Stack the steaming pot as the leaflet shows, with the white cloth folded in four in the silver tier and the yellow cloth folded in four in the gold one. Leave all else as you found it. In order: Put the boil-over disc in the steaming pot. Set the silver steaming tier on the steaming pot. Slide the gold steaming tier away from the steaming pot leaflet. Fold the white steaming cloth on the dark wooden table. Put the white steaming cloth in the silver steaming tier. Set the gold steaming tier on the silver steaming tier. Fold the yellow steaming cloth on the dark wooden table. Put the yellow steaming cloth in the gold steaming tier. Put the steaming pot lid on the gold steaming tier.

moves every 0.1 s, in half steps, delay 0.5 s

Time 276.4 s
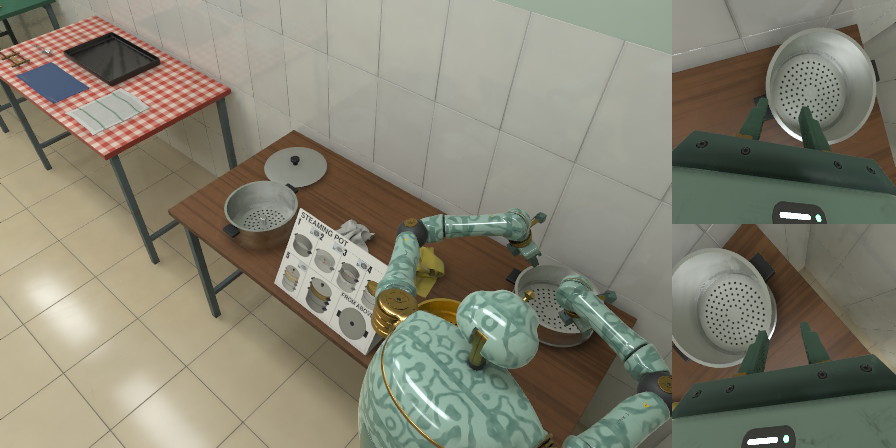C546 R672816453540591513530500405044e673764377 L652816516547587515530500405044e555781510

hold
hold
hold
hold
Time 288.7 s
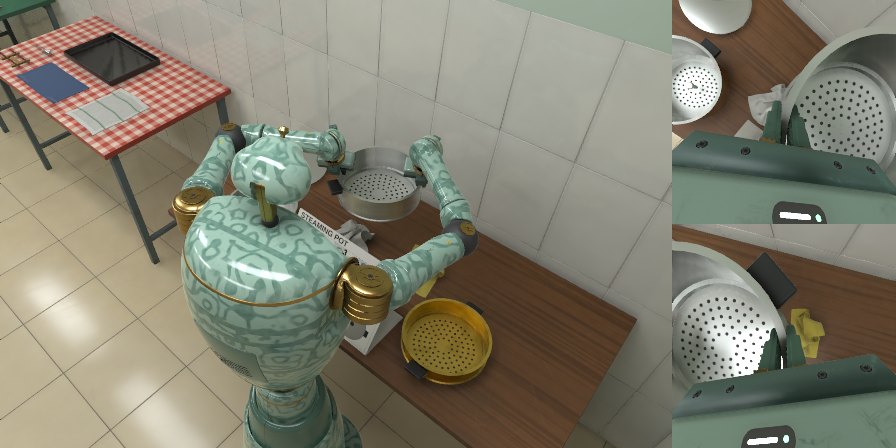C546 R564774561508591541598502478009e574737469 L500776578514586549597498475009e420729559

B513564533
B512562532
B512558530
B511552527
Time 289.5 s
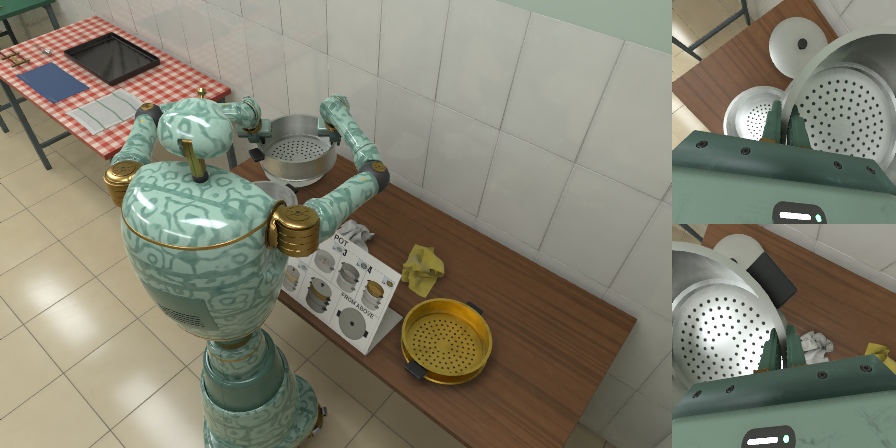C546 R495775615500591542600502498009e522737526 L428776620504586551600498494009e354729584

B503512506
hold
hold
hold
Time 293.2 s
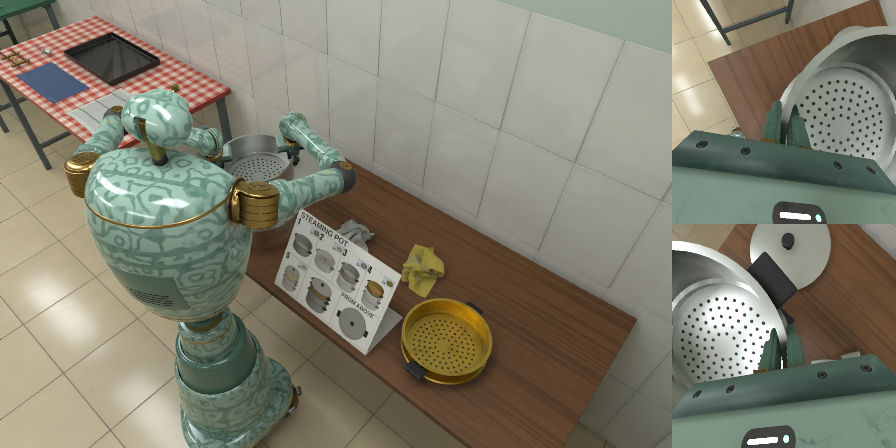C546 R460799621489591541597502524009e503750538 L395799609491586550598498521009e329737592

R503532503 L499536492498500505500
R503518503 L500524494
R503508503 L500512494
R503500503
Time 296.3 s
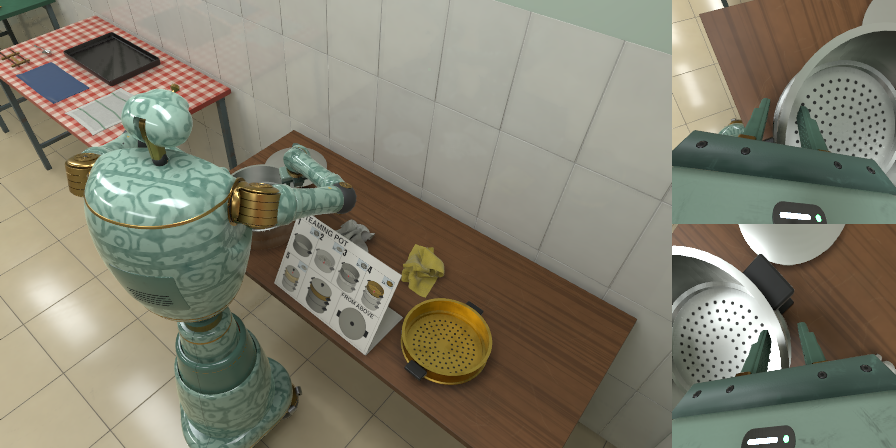C546 R461825614488591540596500528038e503763530 L396826596487587548596499527038e339753588

R508426488496514500500 L494426502497500499500
R515440479494526500503 L486440503494500500503
R522458470492538501500 L481456507491500499500
R528472461490548502500 L478470509490500497500
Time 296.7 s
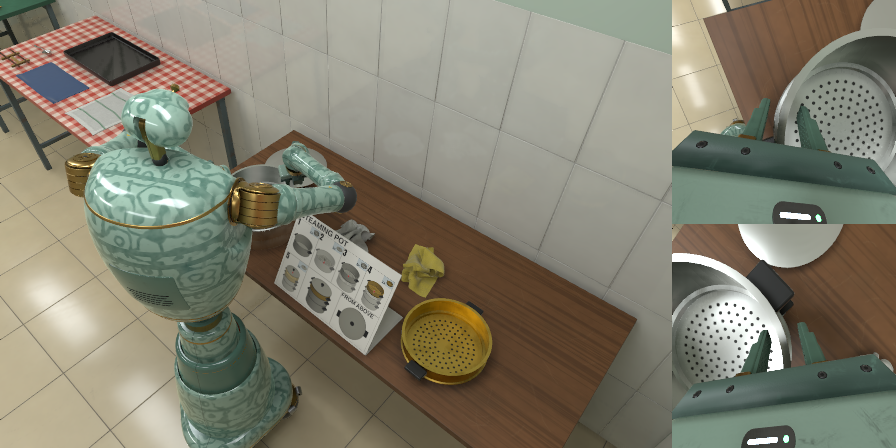C546 R461821614489591541596500527038e504762531 L396822596487586548596500527038e339751589

R530478456487552501500 L474474510490500497500
R531480453487554501500 L474476510490500497500
R531480453487554501500 L476478510490500497500
R531480453486554501500 L476478510490500497500
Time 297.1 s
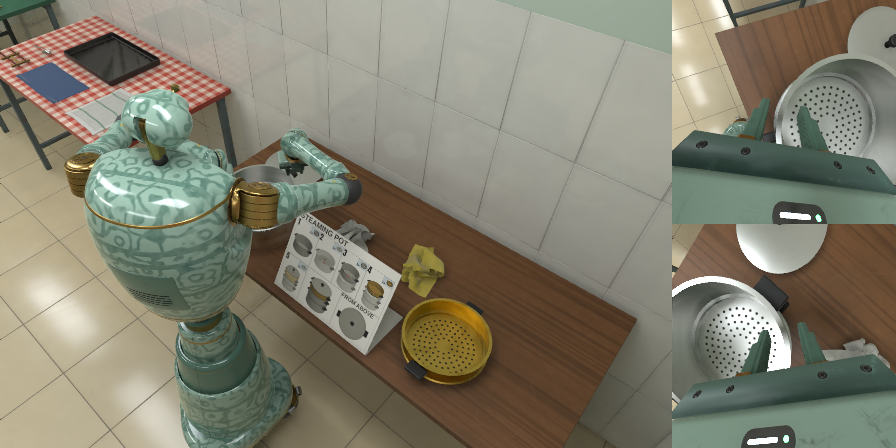C546 R463806612493592540599501516039e508754531 L395807597487588547596500527041e336741592

R529480454486554503500 L473476508488500498500
R528480452489554504500 L474476510488500498500
R528480452490554506500 L474478510490500497500e465496492
R527480453490554508500 L476476510490500497500
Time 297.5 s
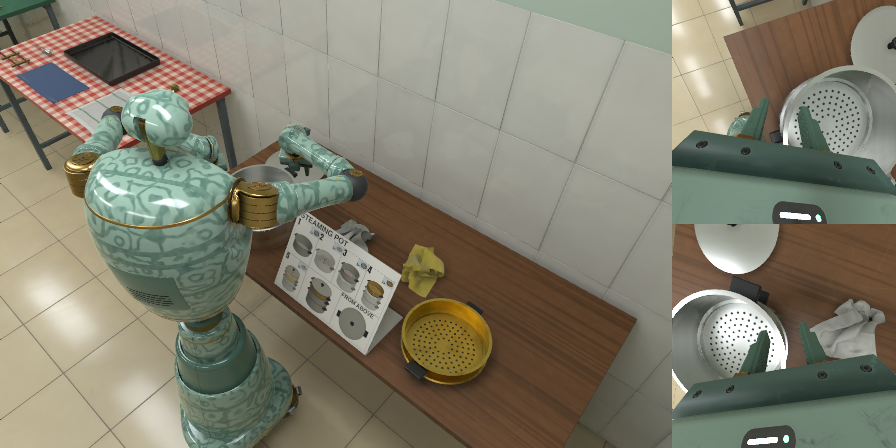C546 R469800602506594532597502478041e512749529 L389801599489591540596500527041e327737592

R527480453491554510500 L475476508490500497500
R527480453492554512500 L474476510490500497500
R527480453493554509500 L473478508488500498500
R525480454493554509500 L473476508488500498500
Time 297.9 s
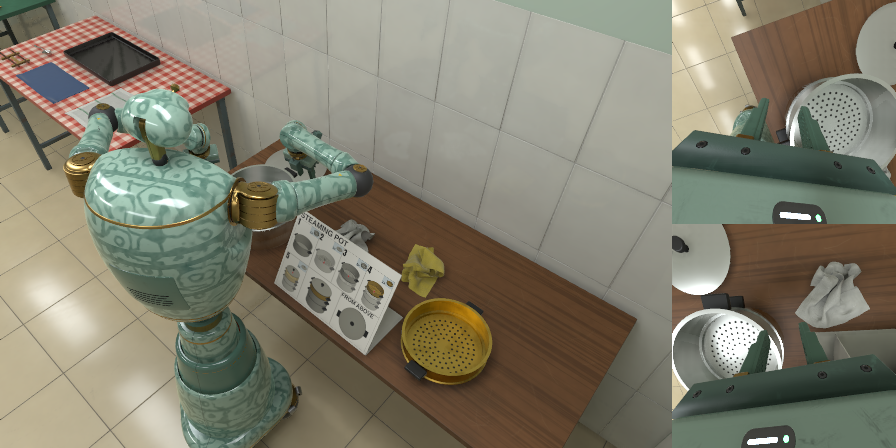C546 R476796592514597520580500440041e515743527 L384796601491594532596501526041e318734591

R524480456494554511500 L476476510490500497500
R525480456494554511500 L476476510490500497500
R525478456496554512500 L475476508491500499500
R524478458500554511500 L474476510491500499500
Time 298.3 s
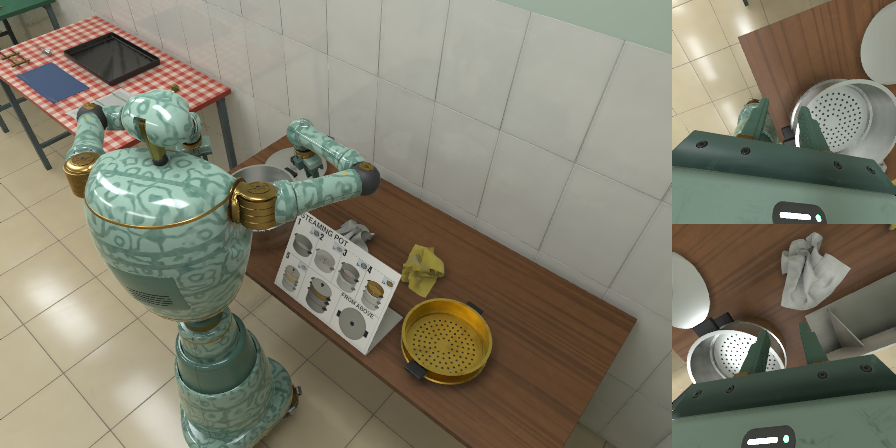C546 R481791582513599508549501413041e520737521 L378791603493597525596500526041e310732589

R524478458502552510500 L474476510490500497500
R522478459503552512500 L473476508488500498500
R522478459503552512500 L473476508488500498500
R525480460503552512500 L476476510490500497500
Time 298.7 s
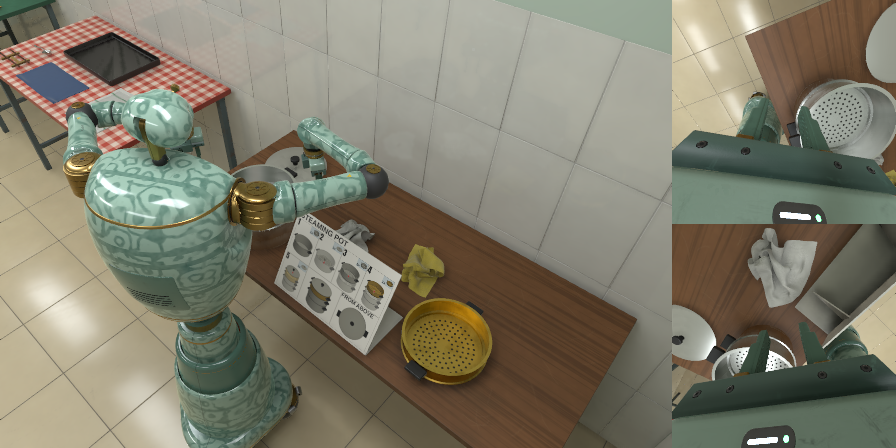C546 R487787572506600500510499400041e525732513 L373786605495599516596501526041e304729587

R524480463504550511500 L476478510490500497500
R520480464504548509500 L477480507490500497500
R515486473501536508500 L483484505493500498500
R510492483500522504500 L489488504
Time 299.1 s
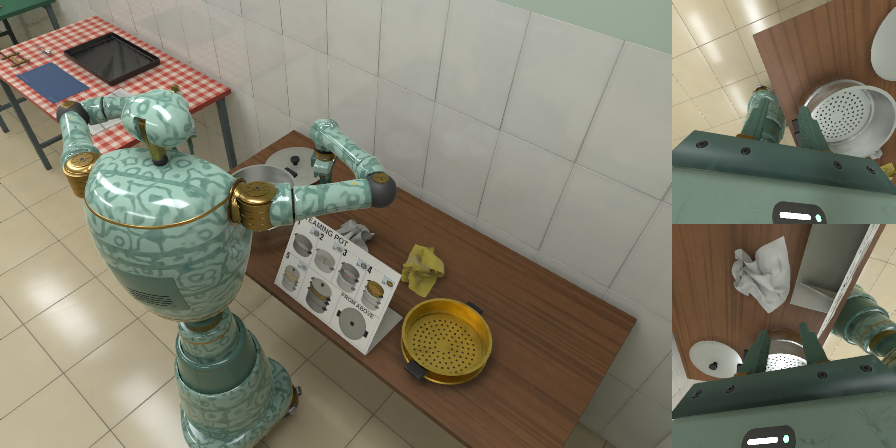C546 R492782563497600501469500405041e529729499 L367781607496600509596501526041e299727585

R505496491501510502500
hold
hold
hold
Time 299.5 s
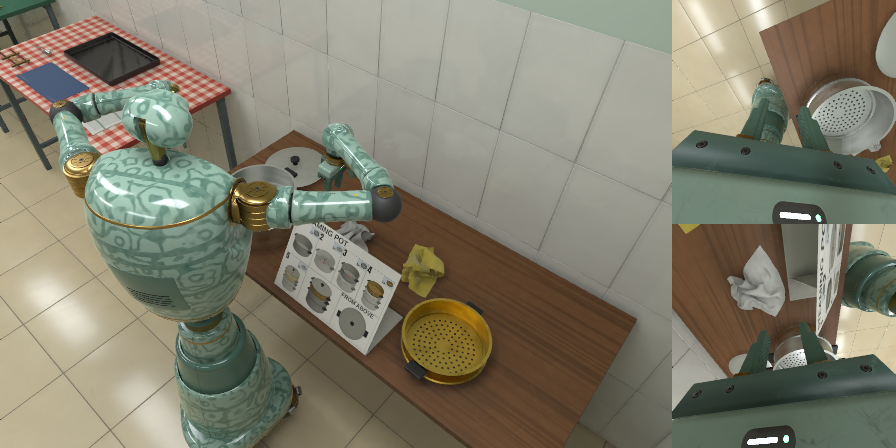C546 R497778554490599506435498424041e530727484 L361776609499600501597501526041e295725583

hold
hold
R500500500
hold
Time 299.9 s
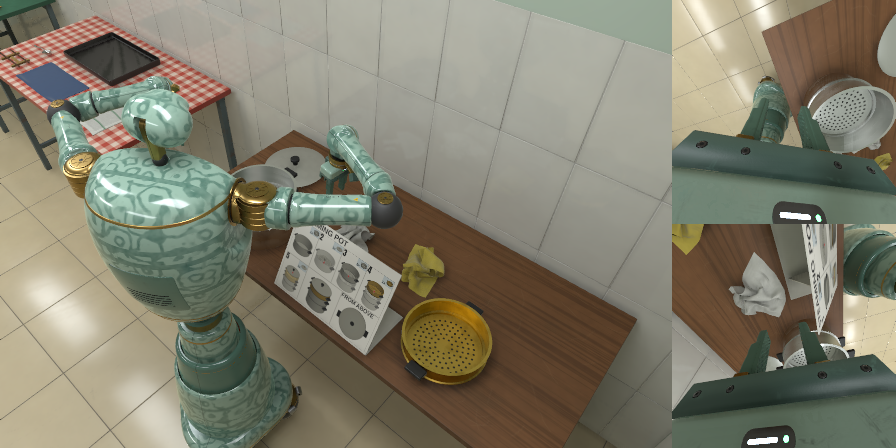C546 R499777552488599508427497432041e530726480 L360774610499600499597501526041e294724582

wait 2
B501495494
B502486483
B502476472
B503467462
B504459453
B504453446
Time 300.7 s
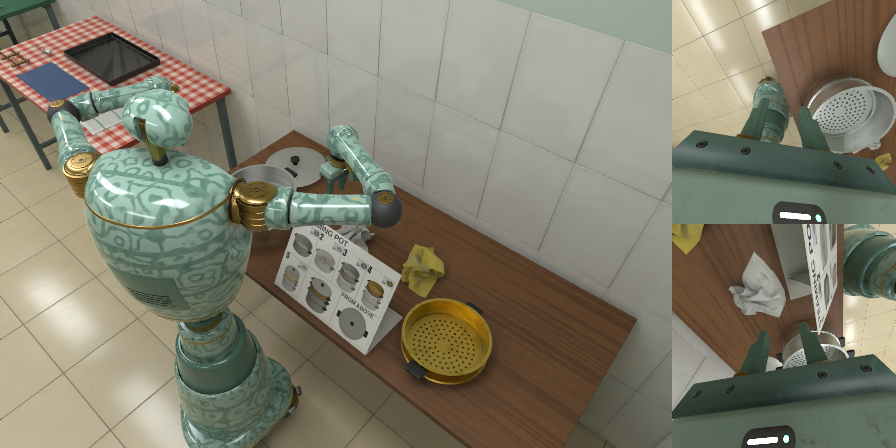C546 R499777552489599508427497432041e530726480 L360774610499600500597501526041e295724582

B504450442
B504448439
B504447439
B504449441
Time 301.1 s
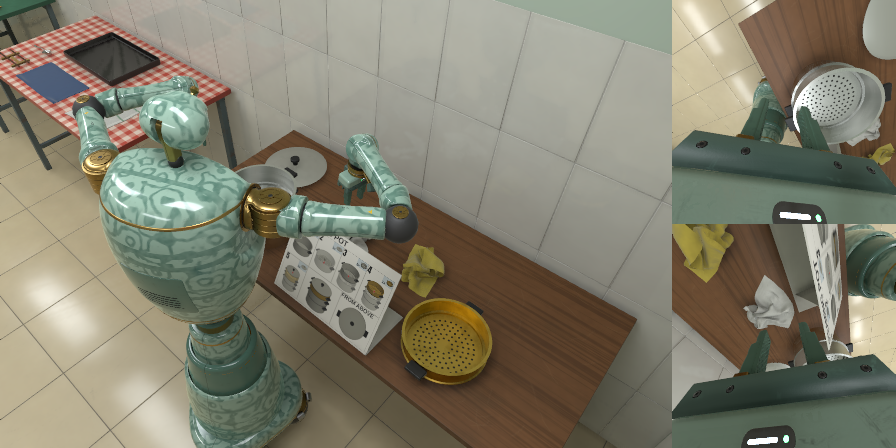C546 R516777539490599509421497439041e538726468 L384774610499600500599501516041e312724588

B503454446
B503459452
B503466461
B503475471
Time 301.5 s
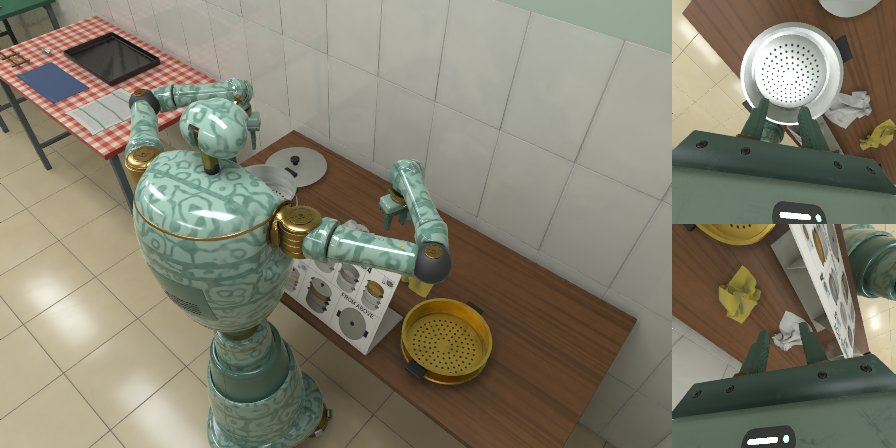C546 R545777511491599511411497455041e554726437 L428775605499600500600501498041e352724596

B502485483
L495500503498500499500 B501495493
hold
hold
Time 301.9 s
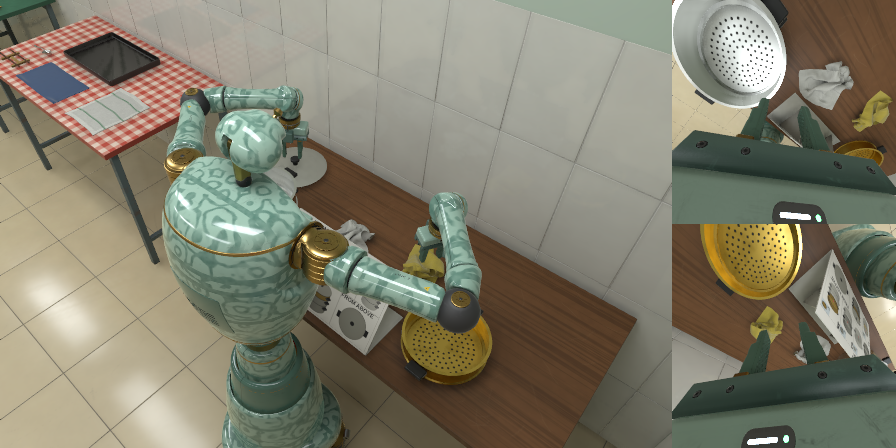C546 R566777481493599512405497469041e563726406 L466774593498600500598502482041e391724596

hold
hold
E497501
E479504
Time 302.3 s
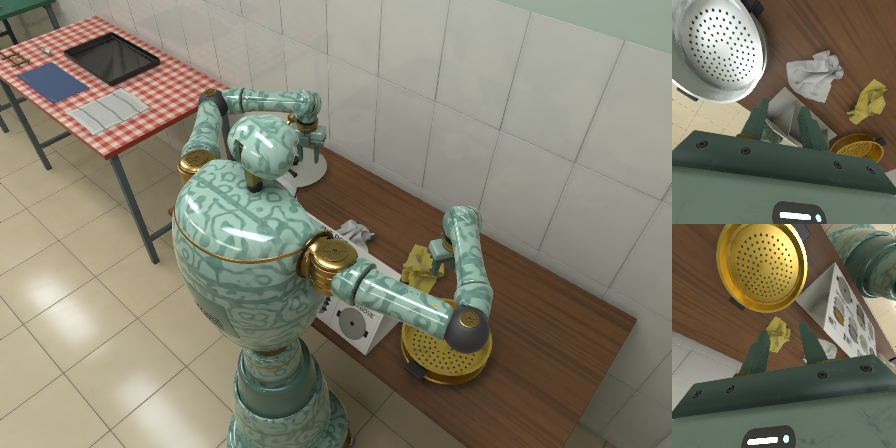C546 R571777472493599513404497474041e565726394 L476774589498600500597502477041e405724595

E449510
E419516
E402519
E404519
